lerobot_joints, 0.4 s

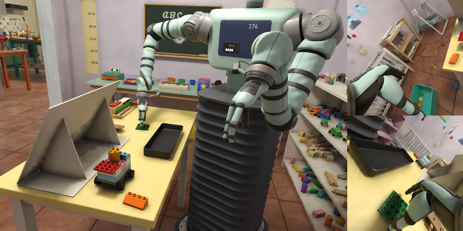R joints -35 85 -29 108 21 10 21, 165 -430 31, 1 1 -100, 82 57 1, 50, tips 13 -3 105, 13 82 106, 5 36 62. L joints 28 -5 2 121 42 -135 52, 470 172 261, 0 0 -100, -100 0 0, 81, tips 13 10 103, 18 -89 104, 3 -90 105. Torso joints 293. Base. Camera 938 341 457, -75 -57 -33, -61 79 5
{"right_j1.pos": -34.6, "right_j2.pos": 84.5, "right_j3.pos": -29.4, "right_j4.pos": 108.3, "right_j5.pos": 21.5, "right_j6.pos": 10.0, "right_j7.pos": 20.6, "right_grip.pos": 62, "right_thumb_x.pos": 12.6, "right_thumb_y.pos": -3.4, "right_thumb_z.pos": 104.6, "right_index_x.pos": 12.7, "right_index_y.pos": 82.0, "right_index_z.pos": 105.6, "right_middle_x.pos": 5.3, "right_middle_y.pos": 36.4, "right_middle_z.pos": 62.4, "left_j1.pos": 28.1, "left_j2.pos": -5.1, "left_j3.pos": 1.6, "left_j4.pos": 121.0, "left_j5.pos": 41.6, "left_j6.pos": -135.2, "left_j7.pos": 52.4, "left_grip.pos": 100, "left_thumb_x.pos": 12.7, "left_thumb_y.pos": 10.3, "left_thumb_z.pos": 103.3, "left_index_x.pos": 17.8, "left_index_y.pos": -89.0, "left_index_z.pos": 104.3, "left_middle_x.pos": 3.4, "left_middle_y.pos": -89.5, "left_middle_z.pos": 105.2, "t1.pos": 293.0, "forward.pos": 0.0, "left.pos": 0.0, "turn_left.pos": 0.0}

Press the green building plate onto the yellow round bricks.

{"right_j1.pos": -32.2, "right_j2.pos": 84.3, "right_j3.pos": -31.8, "right_j4.pos": 107.7, "right_j5.pos": 21.4, "right_j6.pos": 9.0, "right_j7.pos": 21.4, "right_grip.pos": 62, "right_thumb_x.pos": 12.8, "right_thumb_y.pos": -3.5, "right_thumb_z.pos": 104.5, "right_index_x.pos": 12.8, "right_index_y.pos": 81.9, "right_index_z.pos": 105.6, "right_middle_x.pos": 5.3, "right_middle_y.pos": 36.4, "right_middle_z.pos": 62.5, "left_j1.pos": 28.1, "left_j2.pos": -5.1, "left_j3.pos": 1.6, "left_j4.pos": 121.1, "left_j5.pos": 41.7, "left_j6.pos": -135.2, "left_j7.pos": 52.4, "left_grip.pos": 100, "left_thumb_x.pos": 12.7, "left_thumb_y.pos": 10.3, "left_thumb_z.pos": 103.3, "left_index_x.pos": 17.8, "left_index_y.pos": -89.0, "left_index_z.pos": 104.3, "left_middle_x.pos": 3.4, "left_middle_y.pos": -89.5, "left_middle_z.pos": 105.2, "t1.pos": 293.0, "forward.pos": 0.1, "left.pos": 0.0, "turn_left.pos": 0.0}
